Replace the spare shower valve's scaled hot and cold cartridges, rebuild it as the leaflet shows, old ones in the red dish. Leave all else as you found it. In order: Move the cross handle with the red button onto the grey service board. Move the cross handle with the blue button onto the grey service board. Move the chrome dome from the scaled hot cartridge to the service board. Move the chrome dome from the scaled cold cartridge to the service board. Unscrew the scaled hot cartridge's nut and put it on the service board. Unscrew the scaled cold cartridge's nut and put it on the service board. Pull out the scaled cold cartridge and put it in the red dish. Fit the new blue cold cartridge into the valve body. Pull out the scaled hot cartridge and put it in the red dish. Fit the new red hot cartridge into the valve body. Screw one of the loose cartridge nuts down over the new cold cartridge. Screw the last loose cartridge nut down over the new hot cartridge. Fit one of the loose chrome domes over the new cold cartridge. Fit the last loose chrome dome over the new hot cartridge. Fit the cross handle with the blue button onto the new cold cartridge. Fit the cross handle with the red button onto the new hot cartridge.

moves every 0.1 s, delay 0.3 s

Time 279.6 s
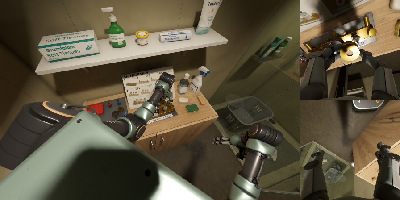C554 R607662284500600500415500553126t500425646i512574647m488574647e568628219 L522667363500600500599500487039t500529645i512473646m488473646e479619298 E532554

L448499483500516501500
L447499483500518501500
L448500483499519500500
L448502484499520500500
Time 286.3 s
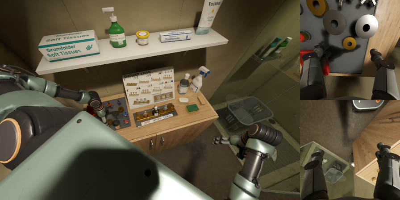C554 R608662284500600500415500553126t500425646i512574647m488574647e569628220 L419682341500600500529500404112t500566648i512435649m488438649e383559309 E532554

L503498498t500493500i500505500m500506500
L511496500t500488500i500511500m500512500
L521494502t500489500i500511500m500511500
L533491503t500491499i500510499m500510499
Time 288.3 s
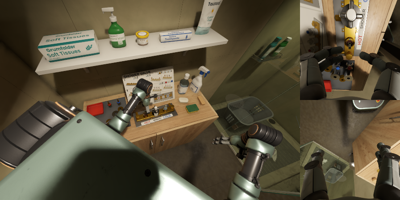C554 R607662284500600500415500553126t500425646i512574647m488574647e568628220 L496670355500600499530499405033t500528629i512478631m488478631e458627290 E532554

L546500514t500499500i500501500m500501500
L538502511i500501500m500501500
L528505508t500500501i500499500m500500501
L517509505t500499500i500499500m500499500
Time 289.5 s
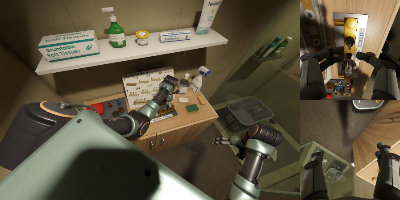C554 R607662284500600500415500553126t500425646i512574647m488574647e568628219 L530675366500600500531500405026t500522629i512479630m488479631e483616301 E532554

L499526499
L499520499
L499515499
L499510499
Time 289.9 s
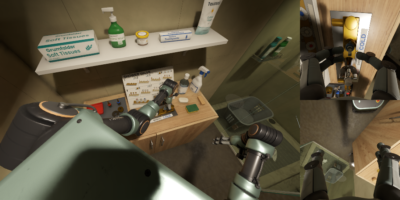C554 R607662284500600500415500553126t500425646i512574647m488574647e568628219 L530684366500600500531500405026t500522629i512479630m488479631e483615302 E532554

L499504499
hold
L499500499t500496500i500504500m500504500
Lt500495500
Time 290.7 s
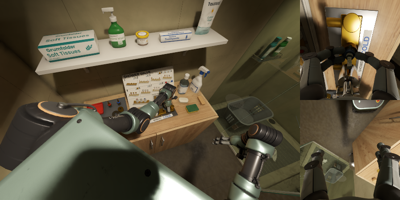C554 R607662284500600500415500553126t500425646i512574647m488574647e568628219 L530691366500600500531500405020t500519629i512482630m488482630e484614304 E532554

Lt500497498i500501499m500502499
Lt500494497i500503498m500503498
Lm500504498
Lt500494498i500505498m500505498
hold
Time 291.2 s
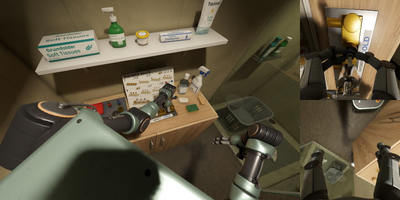C554 R607662284500600500415500553126t500425646i512574647m488574647e568628219 L530691366500600500531500405018t500519629i512484630m488483630e484614304 E532554

hold
L499491499
L499482499
L499473500t500495498i500504498m500505498
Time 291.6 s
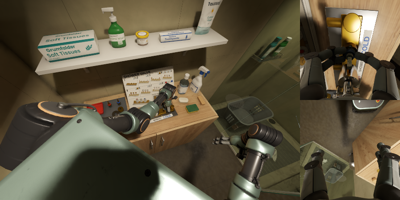C554 R607662284500600500415500553126t500425646i512574647m488574647e568628219 L530691366500600500531500405017t500518629i512484630m488483630e484614304 E532554

L499470499
L498469498i500505498
L496470498m500506497
L493474497
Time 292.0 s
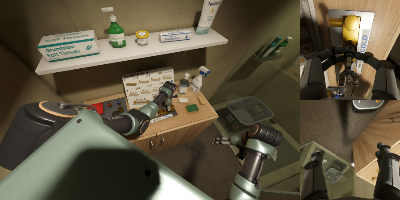C554 R607662284500600500415500553126t500425646i512574647m488574647e568628219 L529684366500600500531500405017t500518629i512484631m488483631e483616301 E532554

L489476496i500505497
L484481495
L480486494
L475490492
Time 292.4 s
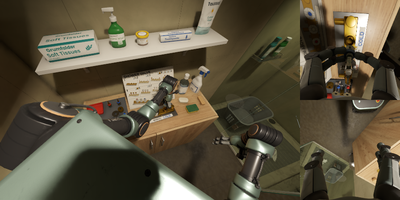C554 R607662284500600500415500553126t500425646i512574647m488574647e568628219 L528673365500600500531500405017t500518629i512484631m488483631e482617300 E532554

L471494490
L462497487
L455498485
L450499484
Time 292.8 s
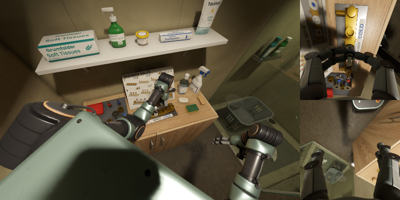C554 R607662284500600500415500553126t500425646i512574647m488574647e568628219 L520667363500600500531500405017t500518629i512484631m488483631e477621297 E532554

L449499484
L452500485
L456500488
L459501492
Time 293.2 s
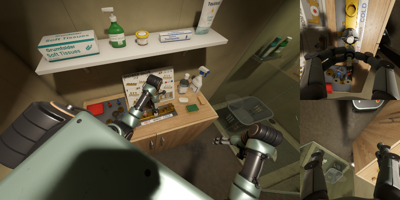C554 R607662284500600500415500553126t500425646i512574647m488574647e568628219 L502666357500600500531500405017t500518629i512484631m488483631e461627291 E532554

L459502495
L459503498500501500500
L459504501
L460505505
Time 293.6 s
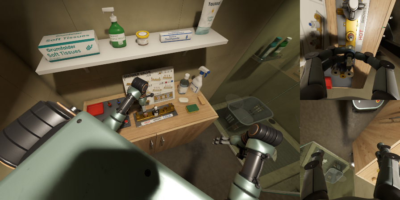C554 R608662284500600500415500553126t500425646i512574647m488574647e568628220 L483667352500600500531500405017t500518629i512484631m488483631e439627289 E532554

L458506508
L455507511
L450508514
L448508515
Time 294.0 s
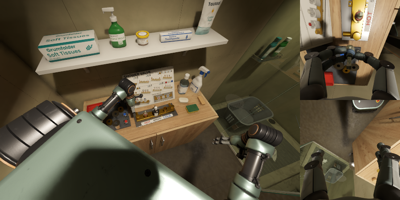C554 R608662284500600500415500553126t500425646i512574647m488574647e568628220 L465669353500600500530500405017t500518629i512484631m488483631e416619291 E532554

L449508515500500500500
L450508514
L449508514
L449508514
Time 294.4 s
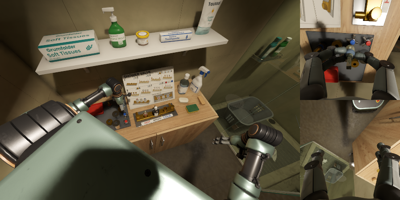C554 R608662284500600500415500553126t500425646i512574647m488574647e568628220 L445673359500600500530500405017t500518629i512484630m488483631e397603296 E532554

L449508514
L449508514
L450507514
L453507513
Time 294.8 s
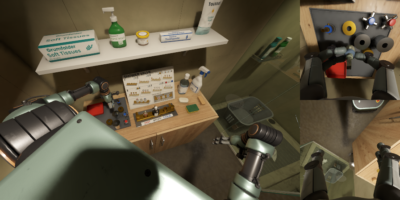C554 R608662284500600500415500553126t500425646i512574647m488574647e569628220 L423677366500600500530500405017t500518629i512484630m488483631e389590299 E532554

L458507512
L467505508500501501500
L478503505
L489500502
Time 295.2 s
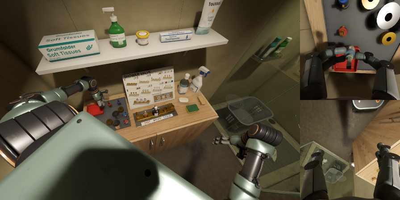C554 R608662284500600500415500553126t500425646i512574647m488574647e569628219 L401681372501600500530500405017t500518629i512484630m488483631e389588302 E532554

L497499499
hold
hold
hold
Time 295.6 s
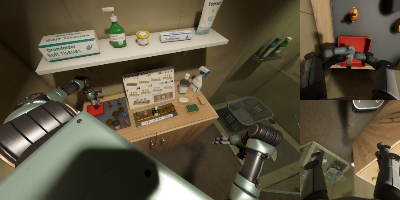C554 R608662284500600500415500553126t500425646i512574647m488574647e569628219 L391683375500600499529499404017t500518629i512484630m488483631e392590303 E532554

hold
L501498500
L502498500
hold
hold
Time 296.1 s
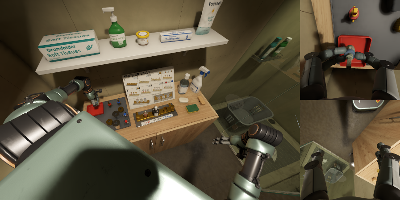C554 R608662284500600500415500553126t500425646i512574647m488574647e569628219 L390683375500600500529500404017t500518629i512484630m488483631e392590303 E532554

hold
L499508499
L499518500
L500524500
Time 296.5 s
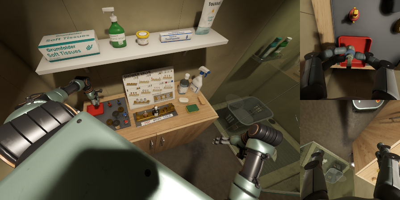C554 R608662284500600500415500553126t500425646i512574647m488574647e569628219 L391683376500600500529500404017t500518629i512484630m488483631e392591304 E532554

L500525500501500500500
L501520499
L501513499t500496499i500504498m500505498
L500507498t500499499i500501499m500502499
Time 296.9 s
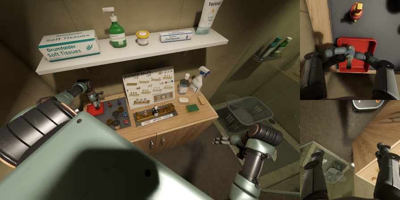C554 R608662284500600500415500553126t500425646i512574647m488574647e569628219 L390692376500600499529499404017t500518629i512484630m488483631e398597305 E532554

L500501498t500501500i500499500m500499500
Lt500502500i500497500m500497500
Lt500503500i500496500m500496500
Lt500505500i500495500m500495500
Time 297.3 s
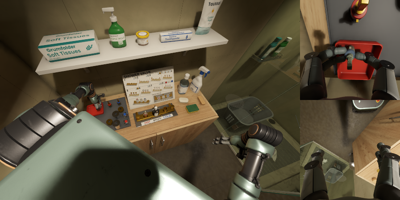C554 R608662284500600500415500553126t500425646i512574647m488574647e568628220 L390697377500600500529500404018t500519629i512484630m488483630e403601307 E532554

Li500495500
Lt500502500
hold
hold
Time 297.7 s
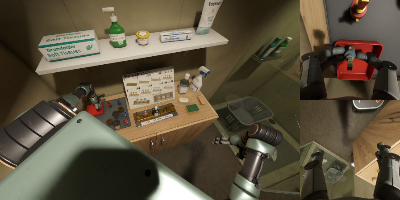C554 R608662284500600500415500553126t500425646i512574647m488574647e569628219 L390697376500600500529500404026t500523629i512480630m488479631e403601307 E532554

hold
hold
L500489499
L500478499
L499469498
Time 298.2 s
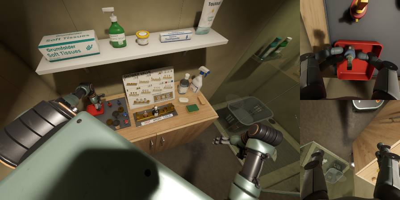C554 R608662284500600500415500553126t500425646i512574647m488574647e569628220 L390697376500600500529500404030t500524629i512477630m488477631e403601307 E532554

L501466497t500502500i500498500m500498500
L506471499500502500500
L511480501499506500500m500498500
L517490503499519499500
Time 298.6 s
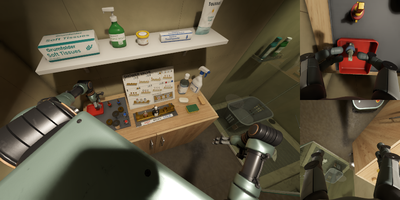C554 R608662284500600500415500553126t500425646i512574647m488574647e569628219 L390688376500600500529500404030t500524629i512477630m488477631e394593304 E532554

L522496504500533499500
L522499504500541500500
L520499503500544500500
L519499503500543500500
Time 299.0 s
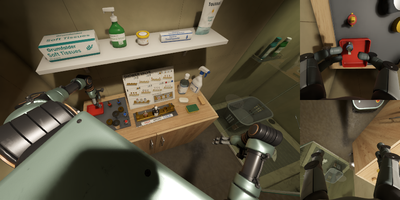C554 R608662284500600500415500553126t500425646i512574647m488574647e569628220 L396681378500600500510500400033t500526629i512475630m488475631e393592304 E532554

L517499503501543500500
L516499503501543500500
L515499502500544500500
L516499502500544500500
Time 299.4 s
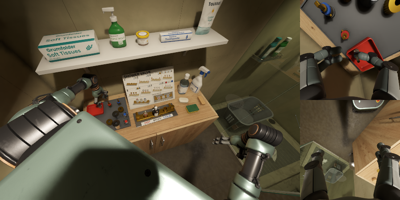C554 R608662284500600500415500553126t500425646i512574647m488574647e569628219 L403681379500600499455499411033t500526629i512475630m488475631e396595305 E532554

L515499502500544500500
L515499502500543500500
L515499502500543500500
L516499502500543500500
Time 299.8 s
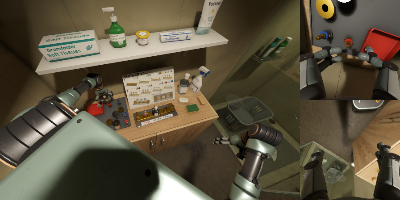C554 R608662284500600500415500553126t500425646i512574647m488574647e569628219 L410681381500600500410500456033t500526629i512475630m488475631e399598306 E532554

L516499503500544500500
L516499503500544500500
L516499502500543500500
L519499503501543500500
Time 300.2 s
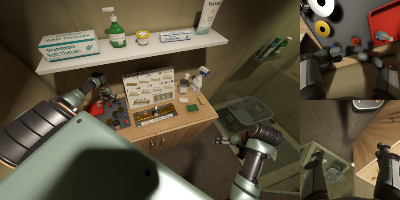C554 R608662284500600500415500553126t500425646i512574647m488574647e569628219 L416682383500600500402500518033t500526629i512475630m488475631e403601307 E532554

L520499504501542500500
L520499503500537500500
L518499503500530500500
L512499501500518500500
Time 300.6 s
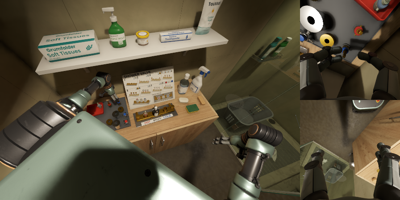C554 R608662284500600500415500553126t500425646i512574647m488574647e568628219 L424682385500600500433500574033t500526629i512475630m488475631e408605308 E532554

hold
hold
hold
hold
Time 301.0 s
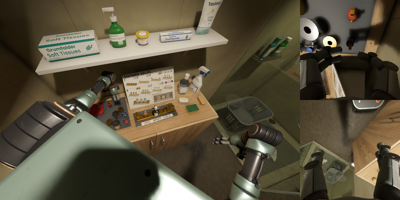C554 R608662284500600500415500553126t500425646i512574647m488574647e568628219 L431682386500600500471500596033t500526629i512475630m488475631e414607310 E532554

L497504498
L495511498
L496519498
L499523499
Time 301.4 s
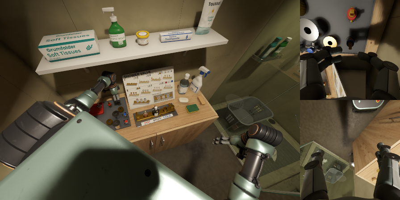C554 R608662284500600500415500553126t500425646i512574647m488574647e568628219 L431682386500600500471500596033t500526629i512475630m488475631e414608310 E532554

L501523498
L500520498
L500515499
L500510499
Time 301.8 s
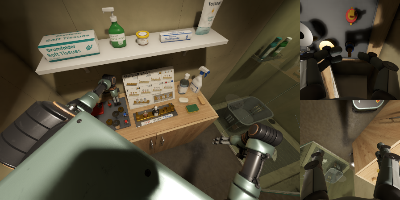C554 R608662284500600500415500553126t500425646i512574647m488574647e568628219 L429690386500600500471500596033t500526629i512475630m488475631e417609310 E532554

L501505498
hold
hold
Lt500495500i500504500m500504500
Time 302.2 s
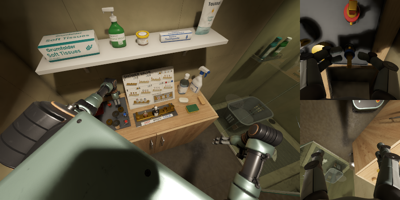C554 R608662284500600500415500553126t500425646i512574647m488574647e568628219 L429698386500600499471500596033t500526629i512475630m488475631e422611312 E532554

Lt500494500i500505500m500505500
Lm500505500
Li500505500m500505500
Lt500498500i500505500m500505500
Li500505500m500505500
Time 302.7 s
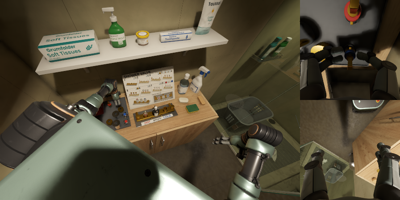C554 R608662284500600500415500553126t500425646i512574647m488574647e568628219 L429698386500600500471500596027t500522629i512478630m488478631e422611312 E532554

Lt500502500i500505500m500505500
Li500505500m500500499
Li500505500m500500499
Li500505500
